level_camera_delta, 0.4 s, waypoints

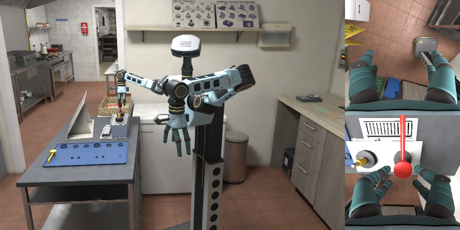R -383 595 2112, -3 100 -1, -10 0 99, 46, tips 18 -31 131, 19 31 131, -19 31 131, -19 -31 131. L 18 452 1005, 0 100 0, -42 0 91, 112, tips 19 66 131, 19 -66 131, -19 -66 131, -19 66 131. Base. Camera 820, 0 31 95, 100 -1 0

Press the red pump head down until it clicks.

R502482501500500500465t500516498i500480496m500480497r500520497 B500500500
